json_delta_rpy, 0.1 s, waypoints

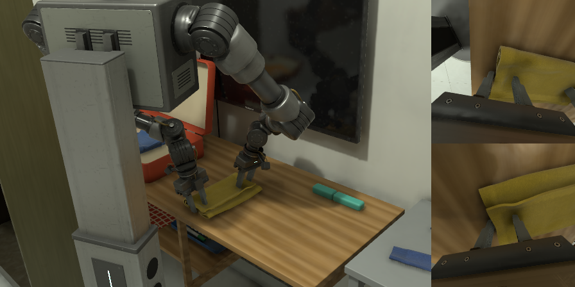R 423 -171 779, -2 28 -96, -92 37 13, 40. L 239 -79 779, 7 -18 -98, 91 -39 14, 39. Base. Camera -1048 -781 1727, 81 39 -44, 40 -91 -7

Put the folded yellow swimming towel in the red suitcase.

{"right": {"position": {"x": -4.5, "y": 0.2, "z": -2.0}, "rotation": {"roll": -0.2, "pitch": -0.3, "yaw": 0.1}, "grip": 0.34}, "left": {"position": {"x": 5.3, "y": -2.0, "z": -2.0}, "rotation": {"roll": 0.2, "pitch": 0.4, "yaw": 0.0}, "grip": 0.33}}
